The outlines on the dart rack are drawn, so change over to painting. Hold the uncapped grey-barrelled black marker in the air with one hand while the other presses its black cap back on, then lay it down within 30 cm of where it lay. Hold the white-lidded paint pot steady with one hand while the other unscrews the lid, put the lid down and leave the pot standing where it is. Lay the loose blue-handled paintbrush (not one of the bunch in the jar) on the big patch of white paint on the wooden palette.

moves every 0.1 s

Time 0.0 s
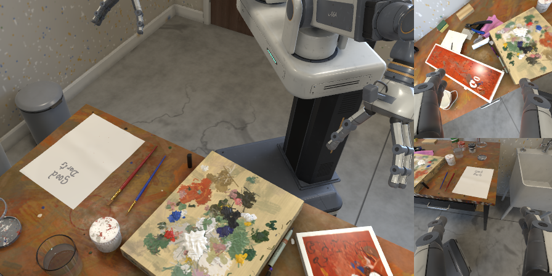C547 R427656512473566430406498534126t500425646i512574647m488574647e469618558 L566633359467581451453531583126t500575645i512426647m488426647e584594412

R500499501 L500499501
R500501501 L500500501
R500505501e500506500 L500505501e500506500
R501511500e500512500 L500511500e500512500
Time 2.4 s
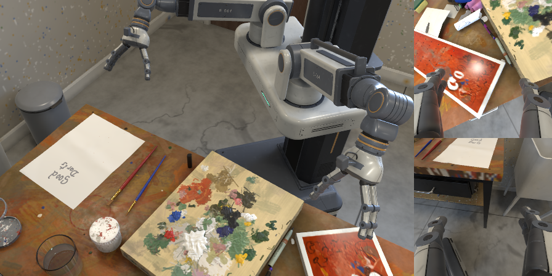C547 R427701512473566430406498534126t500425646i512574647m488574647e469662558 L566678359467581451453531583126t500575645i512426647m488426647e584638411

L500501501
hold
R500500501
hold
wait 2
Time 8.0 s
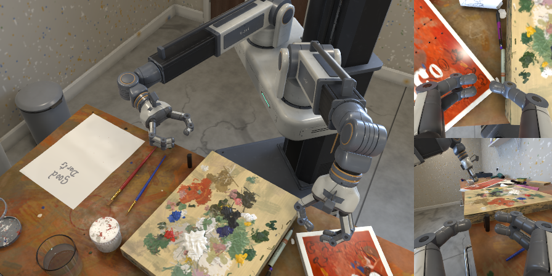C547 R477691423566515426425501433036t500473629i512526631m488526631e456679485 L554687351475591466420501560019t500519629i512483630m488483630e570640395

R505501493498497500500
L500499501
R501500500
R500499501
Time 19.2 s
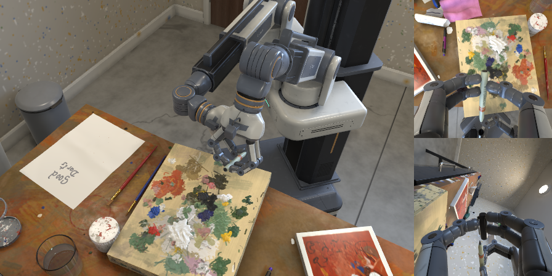C547 R525676406576501435528409531009t500486629i512512630m488512630e492674468 L507663379478591465415499553006t500513629i512490630m488490630e532621419

L498497503
hold
hold
R496500499499499501500
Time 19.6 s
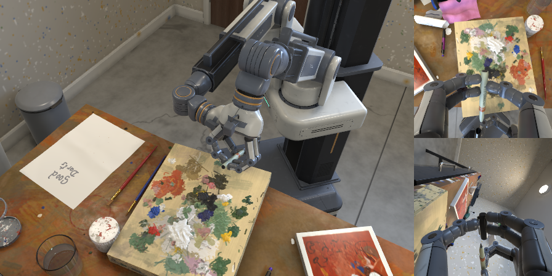C547 R525676406576501435529409531009t500486629i512512630m488512630e492674468 L507663380476591465415499553006t500513629i512490630m488490630e532621419

R492501497499498502500
R493501498
R498499500
hold
hold
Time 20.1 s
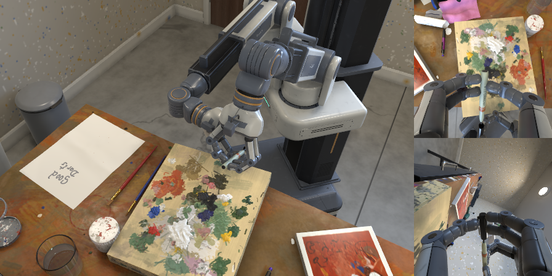C547 R523677405577502436530410533009t500486629i512512630m488512630e489675466 L507663380476591465415499553006t500513629i512490630m488490630e532621419

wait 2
R500499500
R500499499500499500500
R499498497
R498496497
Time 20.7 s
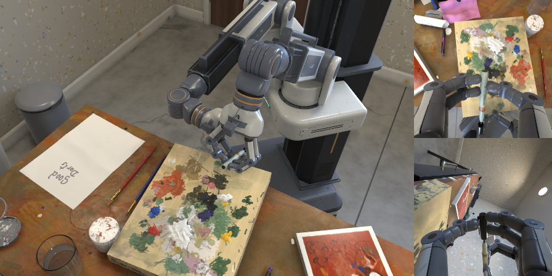C547 R522677404577502437529410533009t500486629i512512630m488512630e489674465 L507663380476591465415499553006t500513629i512490630m488490630e532621419

R498496497
R498496497
R497496496
R497496496
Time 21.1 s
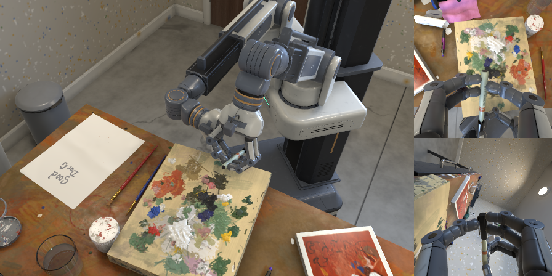C547 R521676403577502437529410533009t500486629i512512630m488512630e488673463 L507663380476591465415499553006t500513629i512490630m488490630e532621419

R497496497
R498496497
R498496497
R498496497
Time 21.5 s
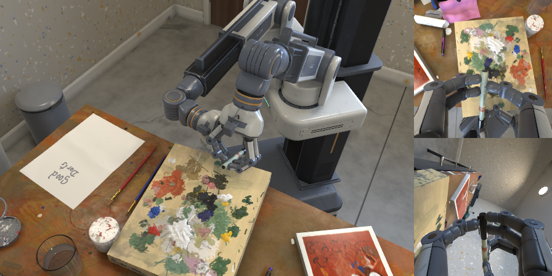C547 R520675400577502437529410533009t500486629i512512630m488512630e486673461 L507663380476591465415499553006t500513629i512490630m488490630e532621419

R498496497
R498496496
R498496496
R497496497t500504499m500494496
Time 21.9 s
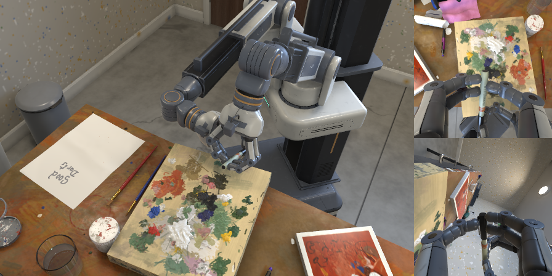C547 R519674398577502437529410533009t500486629i512512630m488512630e485672459 L507663380476591465415499553006t500513629i512490630m488490630e532621419

R497496497
R498496497
R498496496
R498496496
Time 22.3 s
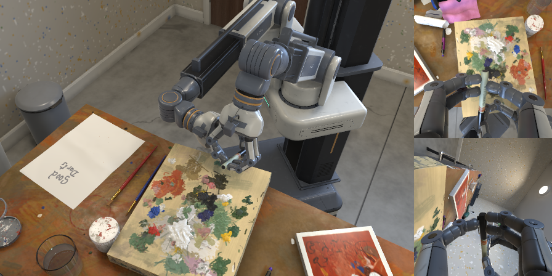C547 R518673397577502437529410533009t500485630i512512630m488512630e484671457 L507663380476591465415499553006t500513629i512490630m488490630e532621419

R497496497
R501499502
Lt500495498i500505498m500506497
hold
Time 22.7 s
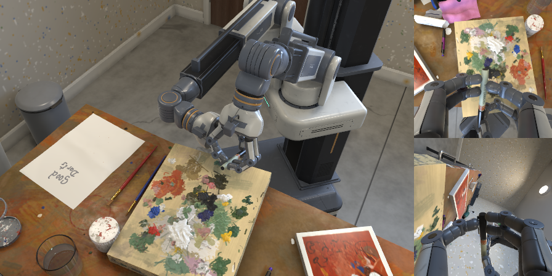C547 R518672396577502437529410533009t500485630i512512630m488511630e484671457 L507663380476591465415499553005t500513629i512491630m488490630e532621419

Rm500495498
hold
hold
R500499502t500506497i500495497m500494497 Lt500492496i500505497m500506497
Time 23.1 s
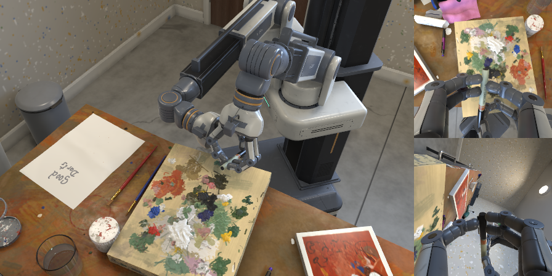C547 R518672396577502437529410533009t500485630i512512630m488511630e484671457 L507663380476591465416499553005t500513629i512491630m488491630e532621419

Rt500512493i500491494m500490494 Lt500487492i500509494m500510494
Rt500516490i500487492m500487492 Lt500485490i500511493m500512492
Lt500484490i500513493m500513492
R499497499t500514492i500486492m500486491
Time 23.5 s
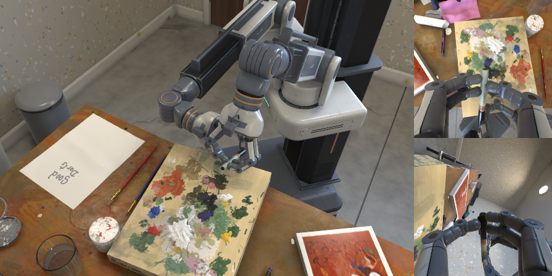C547 R517673397577502437529410533007t500488628i512512631m488512631e484671457 L507663380476591465416499553004t500512629i512491630m488491630e532621419

R498496497t500513494m500485490
R498496496i500485491 Li500513492
R497495496
R497495496
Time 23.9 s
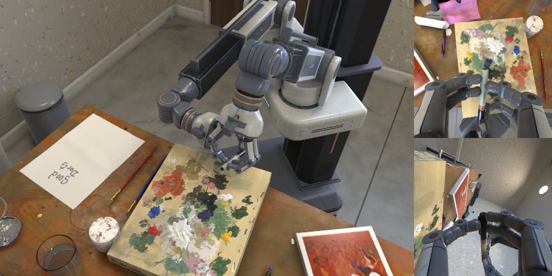C547 R517672395578502437529410533007t500488628i512512631m488512631e483670455 L506663379476590465416499554004t500512630i512491630m488491630e532621419

R497495496
hold
R498496498
R500498501
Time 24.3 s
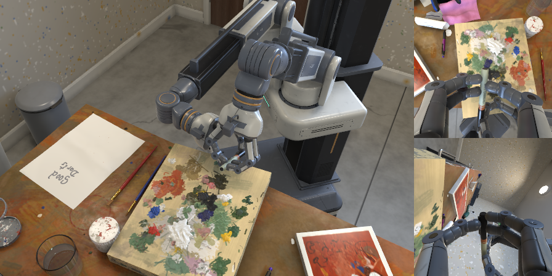C547 R517672395578502437529410533007t500488628i512512631m488512631e483670455 L506662379476590465416499554004t500512630i512491630m488490630e532621418

R501499504
R502500505
R503501505
Rt500512495i500485490m500485489
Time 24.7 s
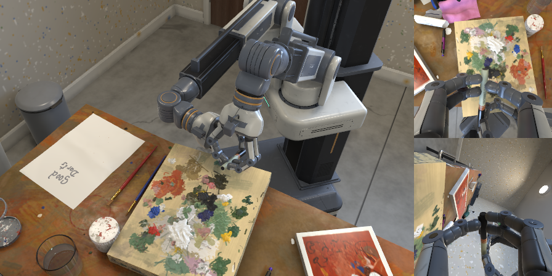C547 R517672396577502437529410533007t500488628i512512631m488512631e484670456 L507663380477591465416499554004t500512630i512491630m488491630e532621419

R502500503
hold
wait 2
Rt500506498i500492495m500492495 Lt500487491i500511494m500512494
R501500503t500500499i500499500m500499500 L499499500t500488492i500510494m500511494
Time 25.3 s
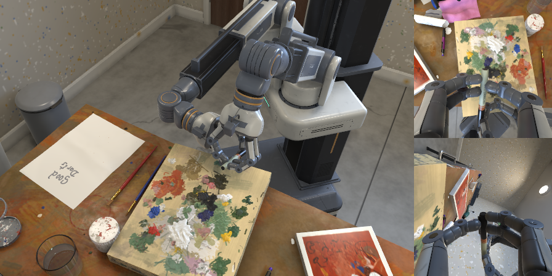C547 R517673396577502437529410533007t500488628i512512631m488512631e484671457 L507663380476591465416499554004t500512630i512491630m488491630e532621419

Rt500498500i500502500m500502500 Lt500489493i500509495m500510495
R501501503t500497500i500503500m500503500 L500500500t500490493m500509495
Rt500496500i500504500m500505500
R501500501t500492501i500508500m500509500 Lt500491494i500508496m500509496
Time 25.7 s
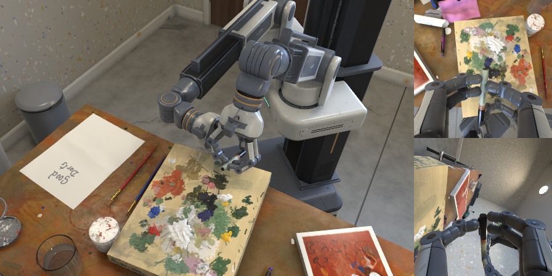C547 R517673397577502437529410533013t500485628i512515631m488514631e484671457 L507664380476591465416499554004t500512630i512491630m488491630e532622419

Rt500484502i500515500m500516500 L500500501m500508496
R498499503t500482505i500522507m500522507
R487497511501501499500t500481513i500521514m500520514 L500500501
R475494520502504497500t500482514i500520513m500519513 L502500499
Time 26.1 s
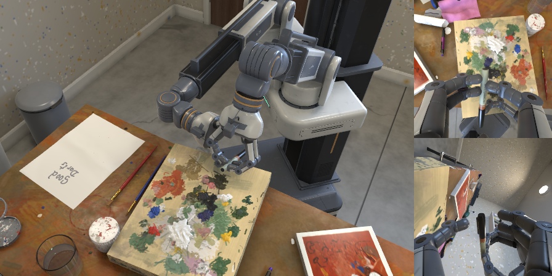C547 R515673398577502436529410532053t500466635i512536639m488536638e482671459 L507664380476591465415499553004t500512630i512491631m488491631e532622419

R471490521506512490500 L510503489504500498500
R474488517511519483500i500505503 L521507476508500495500i500507496
R475488515513523479500m500502501 L531510464512500492500
R475488514514525477500 L537513457514500490500
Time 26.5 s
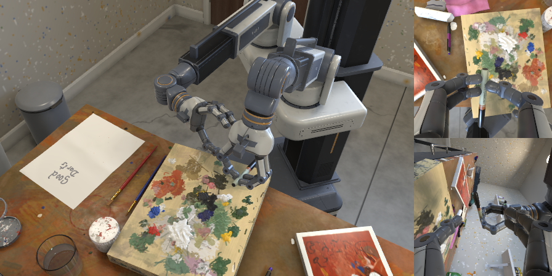C547 R503669406559497419514402514077t500453645i512547646m488547646e483671475 L514668370483595475415499553004t500512630i512491631m488491631e534622405

R475488514515526476500t500498500 L539514453515500490500
R476487513515526477500 L538517454514500490500
R476488513514526477500 L531524463511500492500
R475491513515526477500 L523531473508500494500
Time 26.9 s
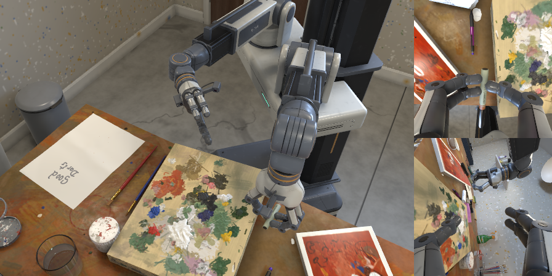C547 R491665411524501403480402494078t500452645i512547647m488547646e492665490 L530676351496600495415500553004t500512630i512491631m488491631e539625376

R475494512515526477500 L514534485505500496500
R476496512515526477500 L506535494
R476499512515526477500 L502536500
R475502512515526477500 L501535501
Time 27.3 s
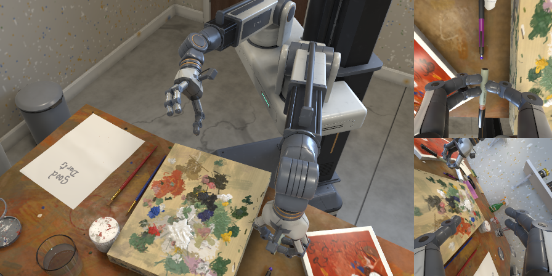C547 R480664416490521403444418488078t500452645i512547647m488547646e501655496 L533692346500600500415500553004t500512630i512491631m488491631e540638370

R474506510515526477500 L500531501500500500500
R473509510515527477500 L500526501
R473512510515527477500 L500518502
R473514511515527477500 L500512502
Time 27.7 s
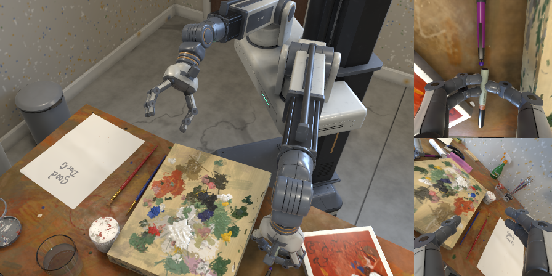C547 R468669421467547418418443501078t500452645i512547647m488547646e502646492 L534704346500600500415500553004t500512630i512491631m488491631e540648370

R472517511515526477500 L500505501
R472519510515526477500
R472520510516526477500
R474519509515525477500
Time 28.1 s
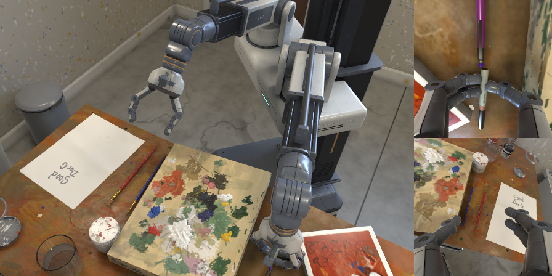C547 R456678426462575446408471526078t500452645i512547647m488547646e493639480 L533706347500600500415500553004t500512630i512491631m488491630e540650370

R477516508513521481500
R481513507510517485500
R487508505507512489500
R493504503504507493500
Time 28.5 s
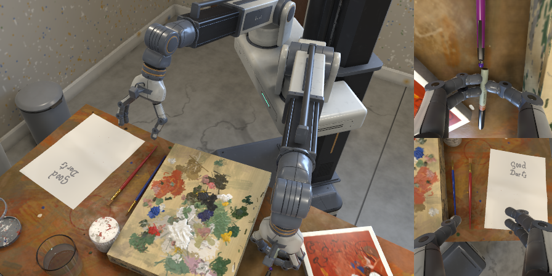C547 R448684429470589467412488547078t500452645i512547647m488547646e481636470 L533706347500600500415500553004t500512630i512491631m488491630e540650370

R497501502502503497500
hold
hold
hold
R501503500t500498500i500503500m500502500 Lt500495497i500504498m500504498
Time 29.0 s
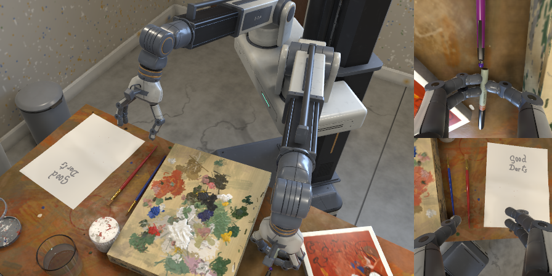C547 R447685430472591469413490549078t500452645i512547647m488547646e479636469 L533706347500600500415500553004t500512630i512491631m488491630e540650370

R502508500 Lt500501500i500501500m500501500
R502511500 L500499501t500502500i500499500m500499500
R503513500i500501500 Lt500503500i500497500m500497500
R503516500 Lt500504500i500496500m500496500
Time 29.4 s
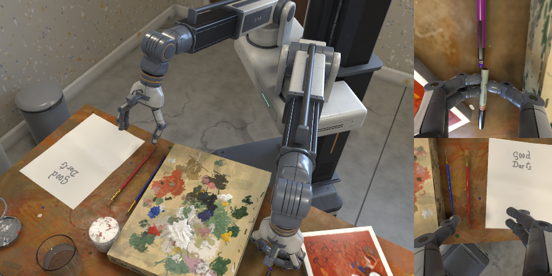C547 R448689429472591469413490549082t500450645i512549647m488549646e480640468 L534706346500600500415500553007t500514630i512490631m488490631e540650370

R504517500 L500498501t500508501i500491500m500491500
R503516500 L500494501t500514500i500484500m500484500
R504515500 L500489501t500518503i500478505m500478505
R505512499 L500482501t500518510i500474516m500474516
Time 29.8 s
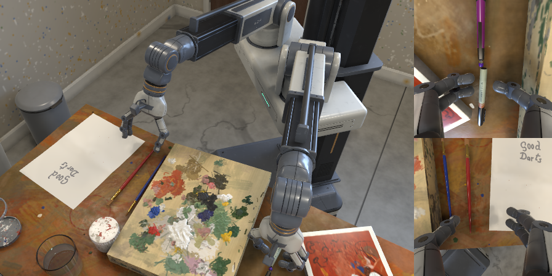C547 R449697429472591469413490549082t500450645i512549647m488549646e482646468 L533704346500600500415500553035t500527631i512475632m488475632e540648370

R507508498 L500477501t500520515i500479515m500479515
R507503498 L500474501i500487509
R508500498 L500472502m500495503
R512499498 L494468502499502501500i500498501
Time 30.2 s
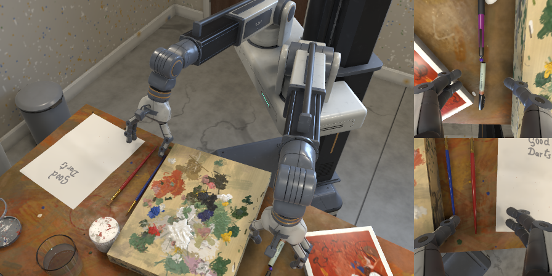C547 R452700427472591469413490549082t500450645i512549647m488549646e484648467 L533694346500600500415500553076t500547646i512454646m488454647e540640370

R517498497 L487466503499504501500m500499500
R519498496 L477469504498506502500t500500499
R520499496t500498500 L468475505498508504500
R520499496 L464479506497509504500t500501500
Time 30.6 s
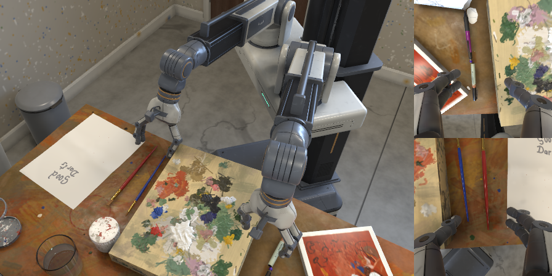C547 R459700425472591469413490549080t500452646i512549647m488549646e490648466 L524682348496600498420499561078t500547645i512453647m488453647e534629372

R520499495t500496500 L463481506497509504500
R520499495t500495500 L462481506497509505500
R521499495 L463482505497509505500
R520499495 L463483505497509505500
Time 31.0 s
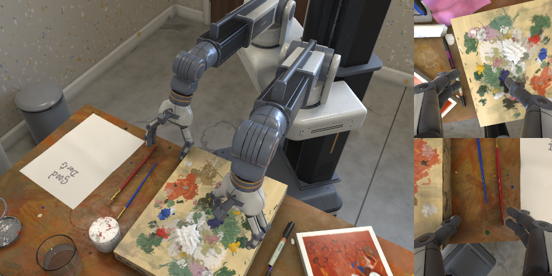C547 R467700423472591469413490549082t500451646i512549647m488549646e497648464 L507674350490599494429497571078t500548646i512453647m488453647e523623375

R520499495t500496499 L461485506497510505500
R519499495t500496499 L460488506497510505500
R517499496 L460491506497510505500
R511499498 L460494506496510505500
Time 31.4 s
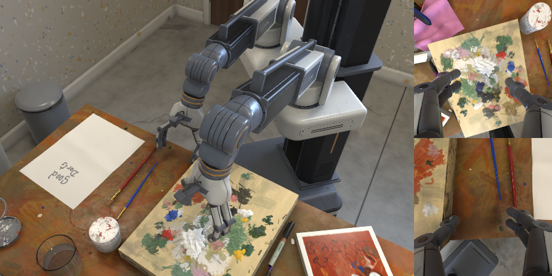C547 R475700421472591469413490549083t500449645i512549647m488549646e503648462 L490669353482598492441496581078t500548646i512453647m488453647e512619378

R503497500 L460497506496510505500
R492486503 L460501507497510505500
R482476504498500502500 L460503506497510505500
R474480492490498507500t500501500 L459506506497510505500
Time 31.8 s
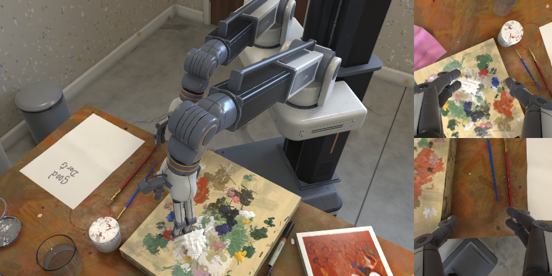C547 R472695421471590468413489549086t500447645i512549647m488549646e501645463 L472670355474596491454496589078t500548646i512453647m488453647e501621380

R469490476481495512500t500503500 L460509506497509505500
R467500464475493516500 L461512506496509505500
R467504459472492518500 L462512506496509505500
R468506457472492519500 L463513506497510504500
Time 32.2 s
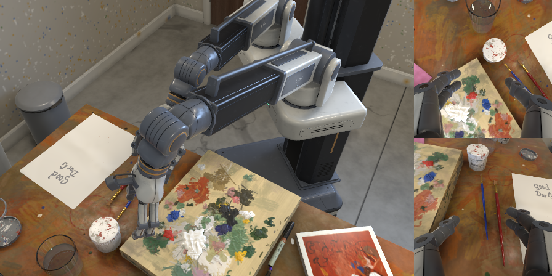C547 R458693407458567439412485545083t500449645i512549647m488549646e496655466 L455675358466594490467498594078t500548646i512453647m488453647e490626382

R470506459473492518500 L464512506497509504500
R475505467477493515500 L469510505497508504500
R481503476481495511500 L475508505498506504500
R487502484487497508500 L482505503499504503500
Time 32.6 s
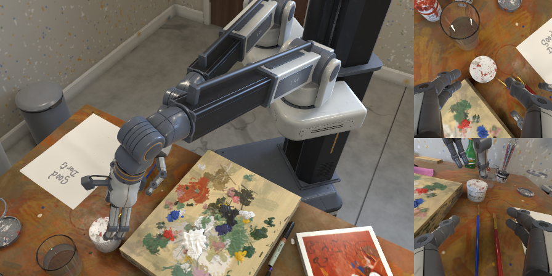C547 R446695391454534418411480542083t500449645i512549647m488549646e488673463 L441680360460591492479500598078t500548646i512453647m488453647e481632383

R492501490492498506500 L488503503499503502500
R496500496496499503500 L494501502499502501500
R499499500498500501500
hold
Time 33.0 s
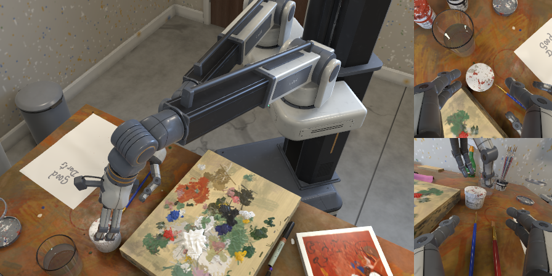C547 R443696388453526415412478542083t500449645i512549647m488549646e486678462 L437682360459591492482500598078t500548646i512453647m488453647e479633383

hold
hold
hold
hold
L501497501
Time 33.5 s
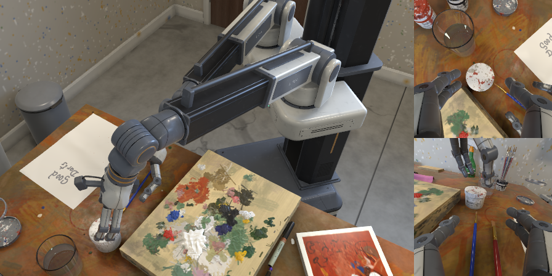C547 R444696388453526415412478542083t500449645i512549647m488549646e486678462 L437682360459591492481500598078t500548646i512453647m488453647e479633383

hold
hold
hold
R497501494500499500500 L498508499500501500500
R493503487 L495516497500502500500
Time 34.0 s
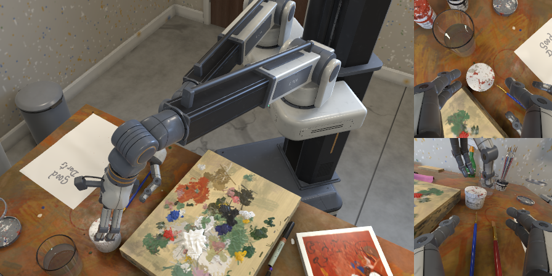C547 R443696387454526415412478541083t500449645i512549647m488549646e485678461 L437683360459591492482500598078t500548646i512453647m488453647e479634382

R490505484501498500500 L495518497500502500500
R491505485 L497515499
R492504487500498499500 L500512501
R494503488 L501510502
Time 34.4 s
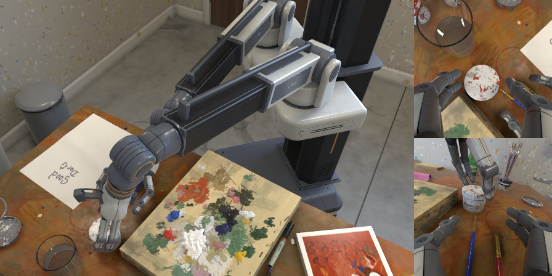C547 R439699380456527414410478539083t500449645i512549647m488549646e480680454 L435690358459591493484500599078t500548646i512453647m488453647e477641381

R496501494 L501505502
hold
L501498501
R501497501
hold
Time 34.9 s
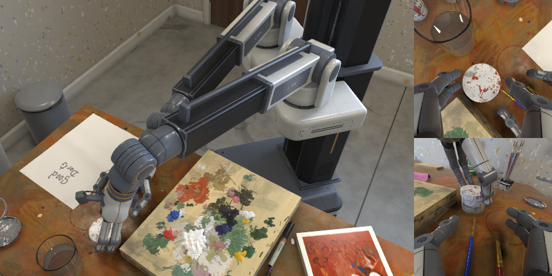C547 R438700379457527414410479538083t500449645i512549647m488549646e478681452 L436692359459591493484500599078t500548646i512453647m488453647e477642381

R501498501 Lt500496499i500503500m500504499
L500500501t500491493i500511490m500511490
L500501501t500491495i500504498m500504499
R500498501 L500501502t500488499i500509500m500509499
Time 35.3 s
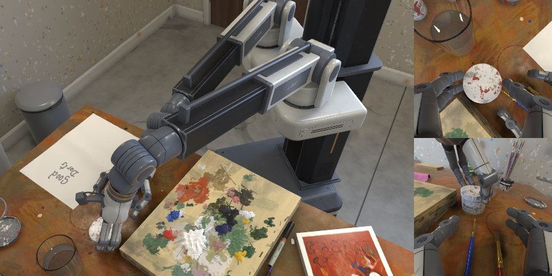C547 R438700378457527414410479538083t500449645i512549647m488549646e478681452 L436693358459591493484500599063t500541641i512461642m488461641e477643381

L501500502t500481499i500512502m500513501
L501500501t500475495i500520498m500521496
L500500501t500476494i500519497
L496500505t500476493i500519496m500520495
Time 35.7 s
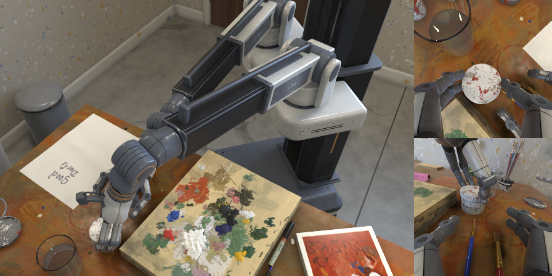C547 R438700378457527414410479538083t500449645i512549647m488549646e478681452 L435693359458591493484500599059t500537643i512462645m488461644e477643381

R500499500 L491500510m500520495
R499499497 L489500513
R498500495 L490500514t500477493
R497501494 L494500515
